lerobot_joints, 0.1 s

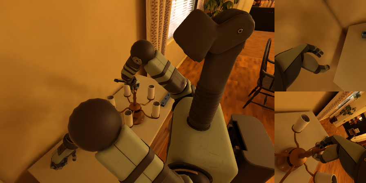R joints 142 -12 -28 119 13 -25 78, 398 -424 1049, -1 0 -100, -17 -99 0, 19, tips 13 23 104, 20 55 105, 5 55 105, -9 36 47. L joints 143 0 41 108 63 -15 44, 504 140 1090, 0 1 -100, -71 -70 -1, 38, tips 13 -14 104, 20 -64 105, 5 -65 105, -8 -34 55. Torso joints 791. Base. Camera 150 338 1642, 23 -77 -60, -96 -27 -2
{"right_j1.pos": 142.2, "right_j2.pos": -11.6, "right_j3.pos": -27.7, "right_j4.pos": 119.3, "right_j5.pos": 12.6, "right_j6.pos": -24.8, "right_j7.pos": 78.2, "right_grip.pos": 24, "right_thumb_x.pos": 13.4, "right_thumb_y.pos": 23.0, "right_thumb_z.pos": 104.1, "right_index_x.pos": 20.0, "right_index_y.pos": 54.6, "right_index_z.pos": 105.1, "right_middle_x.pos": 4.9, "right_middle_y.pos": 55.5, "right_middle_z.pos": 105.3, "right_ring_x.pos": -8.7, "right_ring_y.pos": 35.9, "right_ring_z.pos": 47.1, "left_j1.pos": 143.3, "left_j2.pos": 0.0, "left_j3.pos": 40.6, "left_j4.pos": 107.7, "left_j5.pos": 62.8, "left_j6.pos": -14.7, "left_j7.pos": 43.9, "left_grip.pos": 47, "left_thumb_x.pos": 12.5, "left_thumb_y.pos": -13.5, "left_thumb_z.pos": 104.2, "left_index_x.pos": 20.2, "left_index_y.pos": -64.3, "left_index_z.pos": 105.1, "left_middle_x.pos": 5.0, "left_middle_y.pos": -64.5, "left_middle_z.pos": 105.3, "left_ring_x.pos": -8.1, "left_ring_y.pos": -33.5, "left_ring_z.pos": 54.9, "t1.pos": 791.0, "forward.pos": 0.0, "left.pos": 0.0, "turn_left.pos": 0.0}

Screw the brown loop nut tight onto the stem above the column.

{"right_j1.pos": 137.8, "right_j2.pos": -6.8, "right_j3.pos": -25.8, "right_j4.pos": 107.1, "right_j5.pos": 18.5, "right_j6.pos": -47.8, "right_j7.pos": 97.8, "right_grip.pos": 6, "right_thumb_x.pos": 14.4, "right_thumb_y.pos": 38.0, "right_thumb_z.pos": 99.1, "right_index_x.pos": 19.0, "right_index_y.pos": 46.6, "right_index_z.pos": 102.1, "right_middle_x.pos": 4.9, "right_middle_y.pos": 47.5, "right_middle_z.pos": 101.3, "right_ring_x.pos": -8.7, "right_ring_y.pos": 35.2, "right_ring_z.pos": 47.3, "left_j1.pos": 143.3, "left_j2.pos": 0.1, "left_j3.pos": 40.7, "left_j4.pos": 107.8, "left_j5.pos": 62.8, "left_j6.pos": -14.7, "left_j7.pos": 44.0, "left_grip.pos": 47, "left_thumb_x.pos": 12.4, "left_thumb_y.pos": -13.6, "left_thumb_z.pos": 104.2, "left_index_x.pos": 20.2, "left_index_y.pos": -64.3, "left_index_z.pos": 105.1, "left_middle_x.pos": 5.0, "left_middle_y.pos": -64.4, "left_middle_z.pos": 105.3, "left_ring_x.pos": -8.1, "left_ring_y.pos": -33.5, "left_ring_z.pos": 55.0, "t1.pos": 791.1, "forward.pos": 0.0, "left.pos": 0.1, "turn_left.pos": 0.0}
